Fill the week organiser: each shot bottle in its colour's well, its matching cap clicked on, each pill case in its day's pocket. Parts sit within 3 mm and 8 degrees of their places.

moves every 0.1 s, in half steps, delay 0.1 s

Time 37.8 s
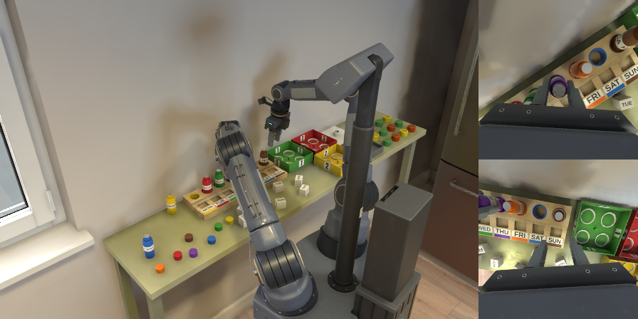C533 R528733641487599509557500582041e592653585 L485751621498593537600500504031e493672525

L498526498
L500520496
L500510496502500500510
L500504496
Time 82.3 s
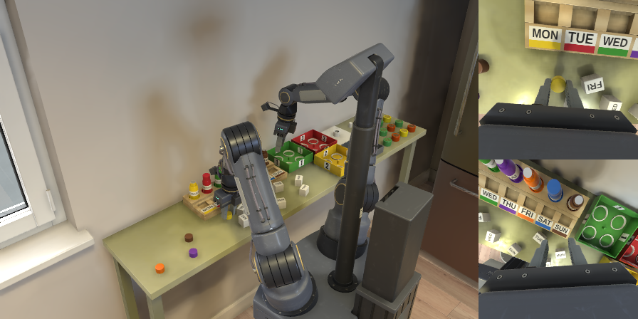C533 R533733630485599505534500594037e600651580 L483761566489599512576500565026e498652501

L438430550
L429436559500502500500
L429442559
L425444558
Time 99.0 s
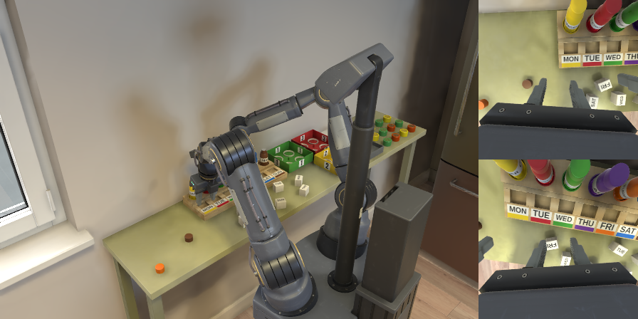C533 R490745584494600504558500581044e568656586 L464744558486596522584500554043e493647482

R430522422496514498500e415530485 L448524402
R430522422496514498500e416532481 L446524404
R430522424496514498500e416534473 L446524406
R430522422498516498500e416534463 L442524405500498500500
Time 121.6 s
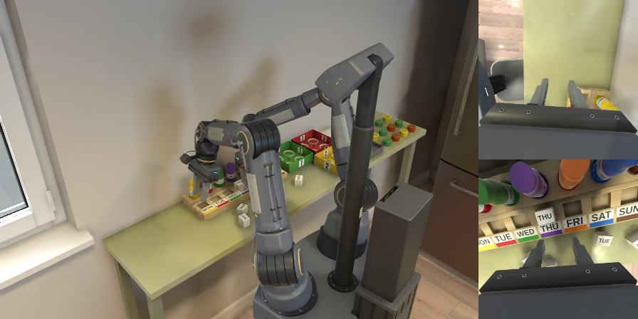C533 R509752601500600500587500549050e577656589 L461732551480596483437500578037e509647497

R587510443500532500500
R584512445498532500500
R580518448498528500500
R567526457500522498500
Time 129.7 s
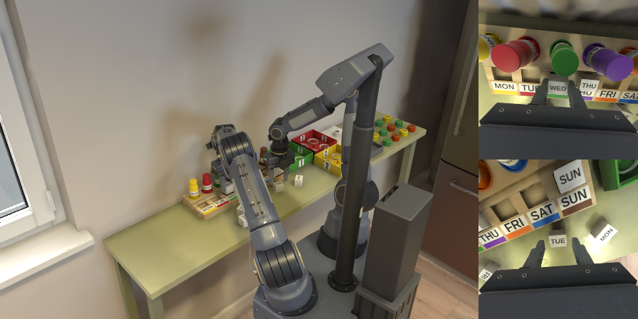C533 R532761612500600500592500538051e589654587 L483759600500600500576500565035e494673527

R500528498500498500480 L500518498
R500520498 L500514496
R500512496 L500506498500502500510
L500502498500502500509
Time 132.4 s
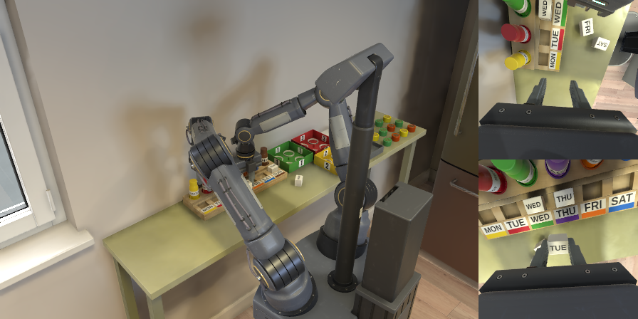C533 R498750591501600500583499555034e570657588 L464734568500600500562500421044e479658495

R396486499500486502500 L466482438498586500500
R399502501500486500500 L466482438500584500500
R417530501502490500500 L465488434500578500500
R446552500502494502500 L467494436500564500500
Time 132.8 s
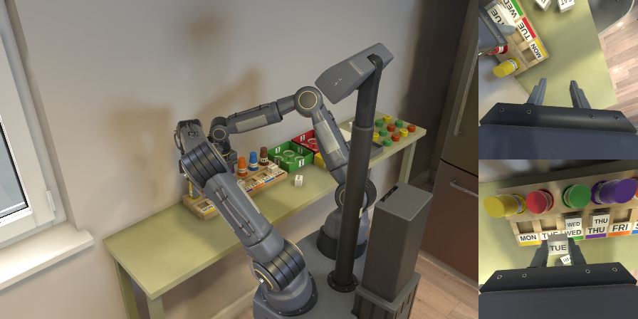C533 R477749591501600499578500563034e553665589 L457731556500600500506500400044e475656483

R474552501 L475506451500540500500
R492538501 L487514472
R502516500500500500500 L497512490
L500504496500500500500
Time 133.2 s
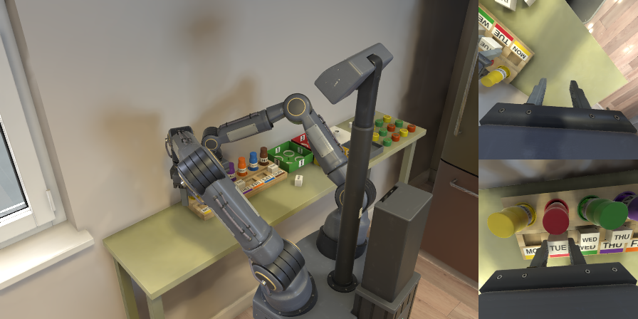C533 R471758591500600500577500564034e545671590 L452733547500600500482500402044e474655474

hold
L502498498
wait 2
R502500500 L502498500
L504498502
hold
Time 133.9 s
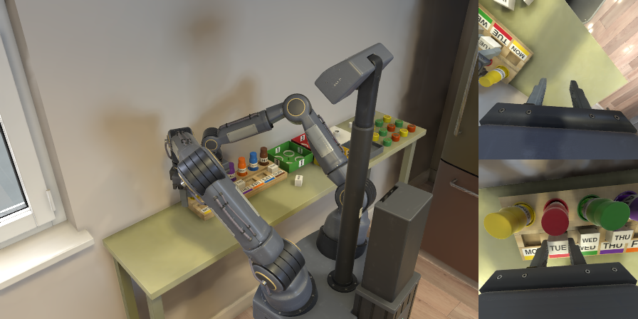C533 R471758591500600500577500564034e545672590 L452733547500600500482500402044e474655474

hold
hold
R504504498e501508508
R504510498
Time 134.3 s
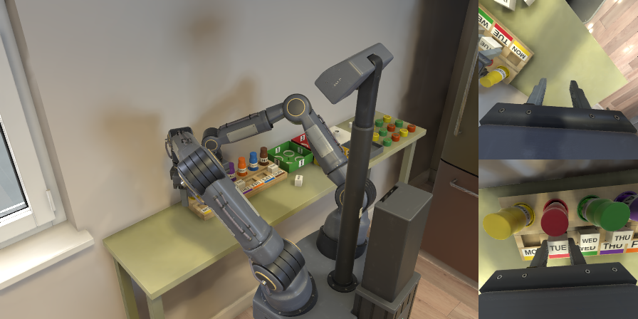C533 R472759591500600500577500564034e545672591 L452733547500600500482500402044e474655474

R504516500
R502518500
R502514500
R502508498500498500510
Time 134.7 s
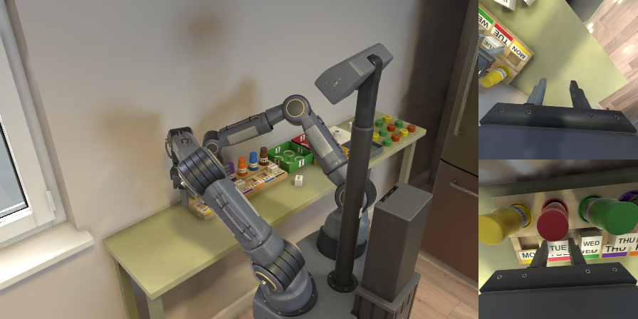C533 R472762591500600500577500564034e544674592 L452733548500600500482500402044e474655474

R502502498500498500509
hold
hold
hold
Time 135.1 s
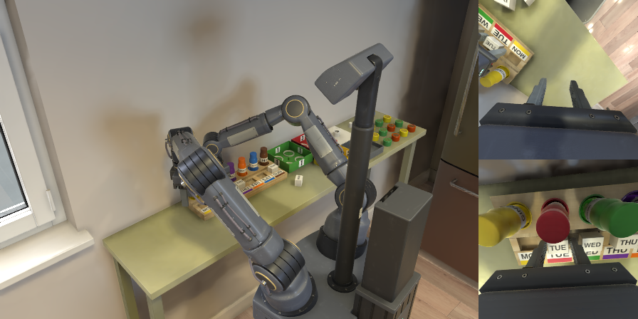C533 R472763591500600500576500565043e544674592 L452733548500600500482500402044e474655474

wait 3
R502482500
R504462496500498502500
R516442484500480502500
R530438467500456500507
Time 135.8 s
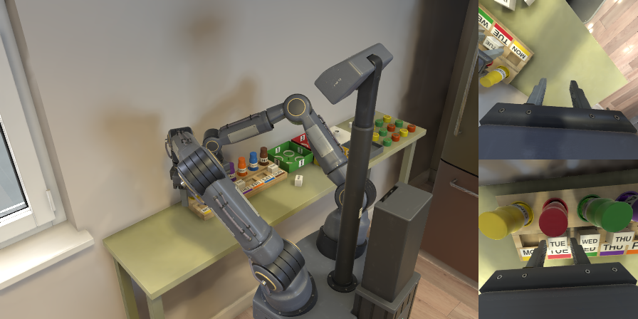C533 R472758591500600500575500566043e545672591 L452733548500600500482500402044e474655474

R543460452500434500500
R553486441500418500500
R557504438500412500500
R557508438502412500500e531490511
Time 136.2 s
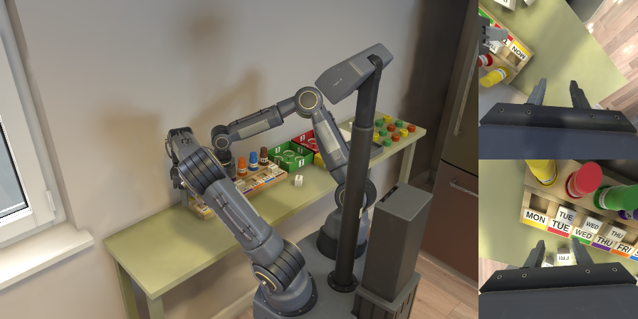C533 R481752580500600500535500594050e553666590 L452733547500600500482500402044e474655474

R557510438500412500500
R557512440500414498500
R554518444500420498500
R548524449500430500500
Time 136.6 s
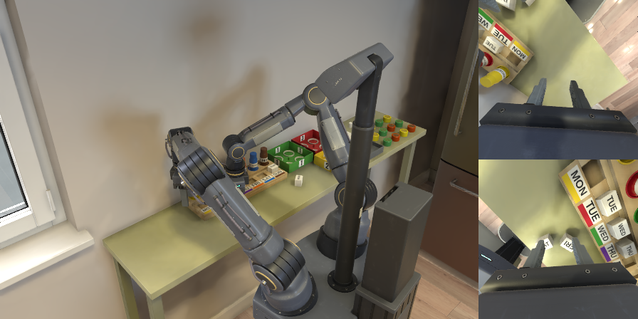C533 R492754568500600500474500596050e559664592 L452733548500600500482500402044e474655474

R534528463498456500500
R518526480500480500500
R507516493
hold
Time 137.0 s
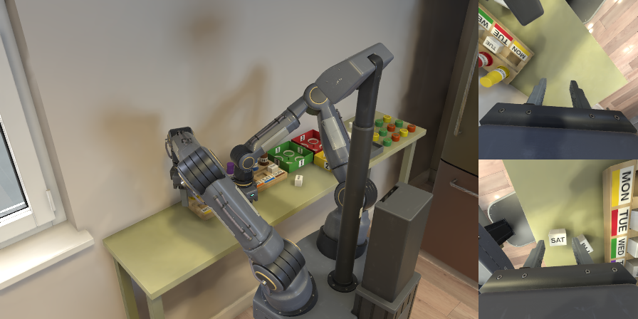C533 R498760561500600500448499585050e560664593 L452733548500600500482500402044e474655474

R502500500
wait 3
R500510498500498500500
R502520500500496500500
R502528500
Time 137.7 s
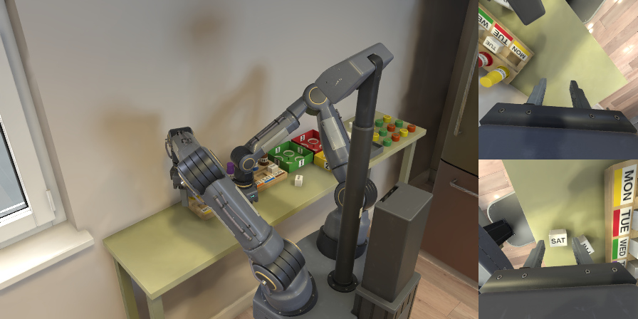C533 R498761562500600500448500585050e559665593 L452733548500600500482500402044e474655474

R502528500500500500481
R500522498
R502514498
hold
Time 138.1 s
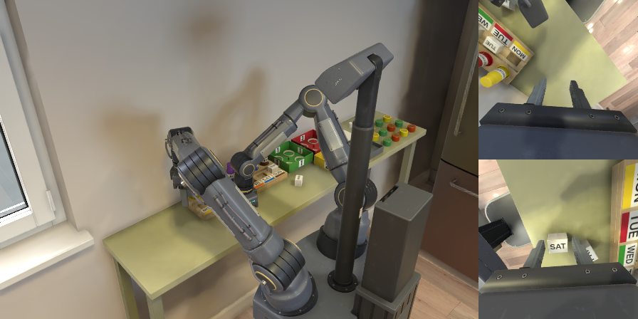C533 R498766562500600500447500585050e557667594 L452733548500600500482500402044e474655474

hold
hold
hold
hold
R502484500e508502505
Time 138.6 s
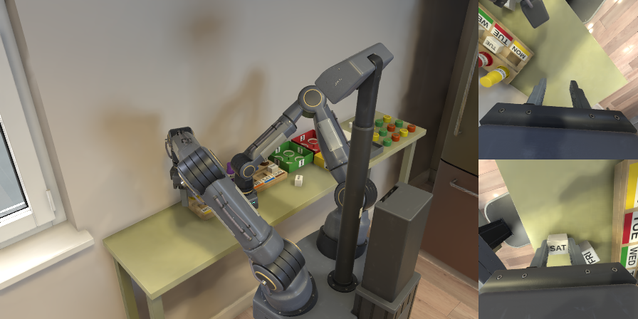C533 R498767562500600500447500585035e556667594 L452733548500600500482500402044e474655474

R502466500 L504498500
R504440504500506500500 L515498508
R504418515500516500500 L530502517500504500507
R513416544500536500500 L553516532498510498500
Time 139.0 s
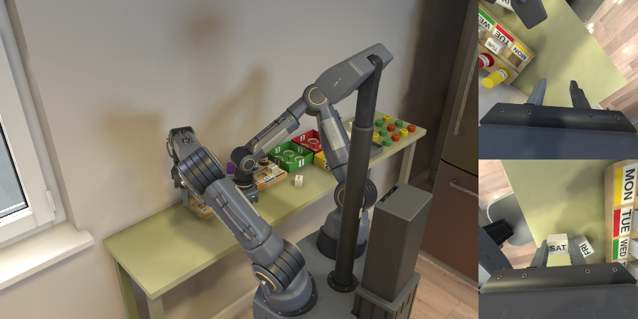C533 R498758562500600500450500586035e560665593 L454733549500600500482500402044e474655475

R522432573498556500500 L573530546499514494500
R530462598498568500500 L585540555497516492500
R531488608500570500500 L587542556497518490500
R532506612500570498500 L585544553497518490500
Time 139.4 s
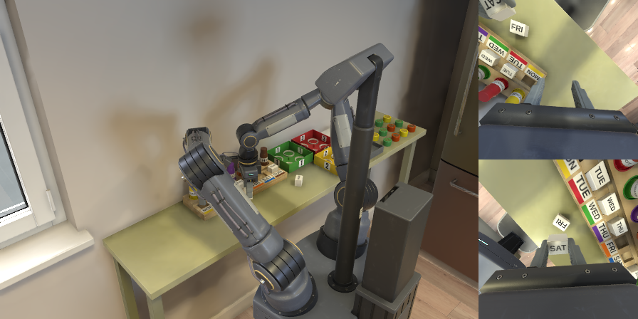C533 R503747578500600499487501599035e573658591 L468739558505600498472499404051e474657483

R530512610500568500500 L585544551499518492500
R532514612502570500500e525508515 L587544554499520492500
R532514610502570500500 L583544551497520492500
R532516612502570500500 L575550546497516492500
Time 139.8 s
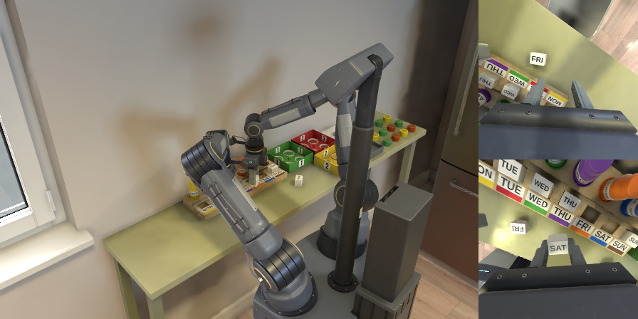C533 R509750601500600500536500593035e580658592 L485749569511599495459500409051e473663496

R532518610500568500500 L562550539499512494500
R529522600500556500500 L542542523
R525526585500540500500 L521530510500502498500
R516528556502522500500 L506516501
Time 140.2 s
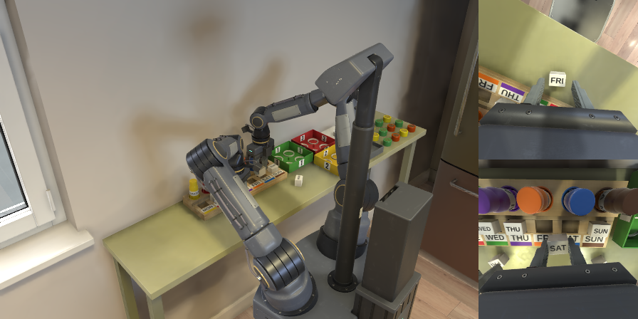C533 R515754623500600499572501569035e581661596 L497758576514599493453500412051e474669509

R507524527 L500504498500500500500
R503514506
hold
hold
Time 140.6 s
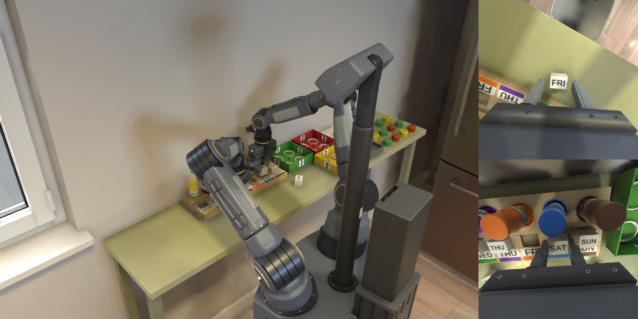C533 R517759629500600500576500565035e581664599 L497760577514599492453500412051e474670510

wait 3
R496498496
L498498496
hold
hold
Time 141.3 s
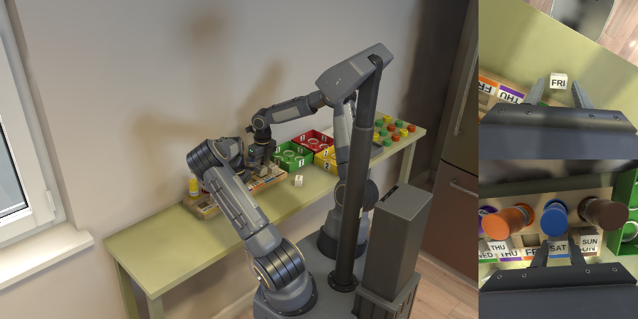C533 R516759629500600500576500565035e580664599 L497759576514599492453500412051e474670510

hold
R500504496 L500510498
R502510496500502498500 L500522498
R502516498 L498530498
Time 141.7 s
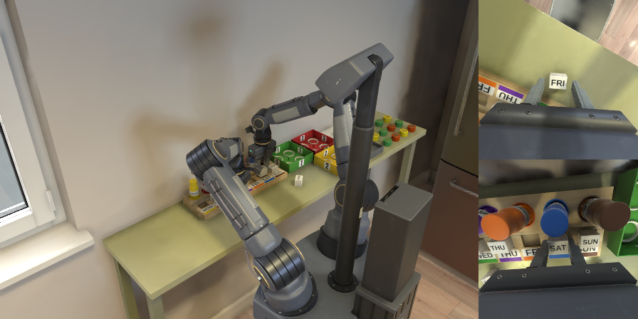C533 R517759629500600500576500565035e580664599 L497761576514599492453500412051e474671510

R500516498 L498528498500500500481
R500514496 L500520498
R500508496500500500510 L502512498
R500502498500500500509
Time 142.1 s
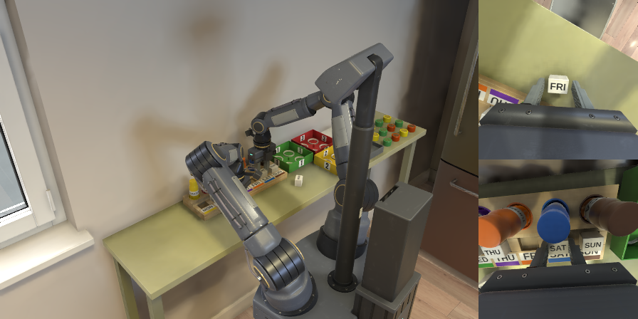C533 R517763629500600500577500564035e579665600 L496766576514599492453500412051e473673512

hold
hold
hold
hold
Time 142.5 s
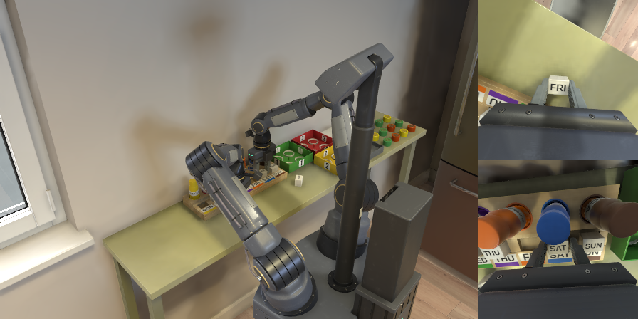C533 R517763629501600500577500564044e579666601 L496767576514599492453500412035e473673512

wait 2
R500482498 L502486500502498500500
R502464498502498500500 L506474503502490500500
R509438495502492502500 L517464514500468500500
R519424492500482500500e534476480 L529464527500442500500
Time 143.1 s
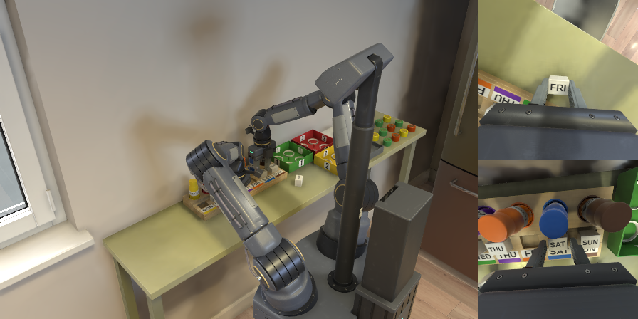C533 R517758629500600500576499565044e580664599 L497763577514599494457500410035e474672511

R547434491500472500500 L536470536500424500500
R574462488500464500507 L534478536500416500500
R592488484500460500500 L534484538500412500500
R594506482498458500500 L534484538500412500500
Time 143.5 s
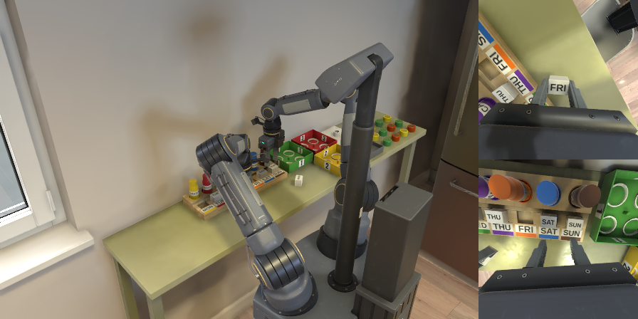C533 R528747627500600500561500579045e590658593 L504758585515599501510500401035e481668513

R597516480498458500500 L532486540500412500500
R592522482500460500500 L528488543502412500500
R578536484500464498500 L519488544502412500500
R560548488500470498500 L513486546500410500500
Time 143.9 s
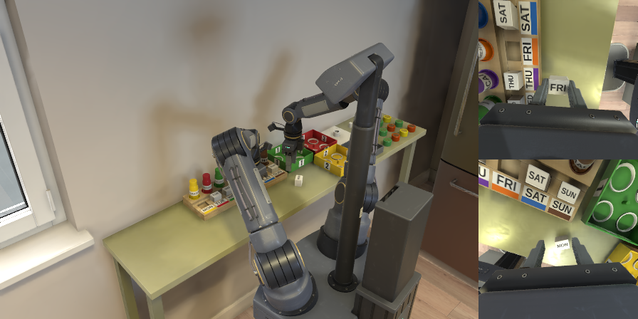C533 R547751624499600500536500593051e601653584 L510755594512599510566500425035e491665517

R533546492500482500500 L503486551500410500500
R515532496 L497486550500412500500
R502514496 L489488547502414500500
L485488547502410500500
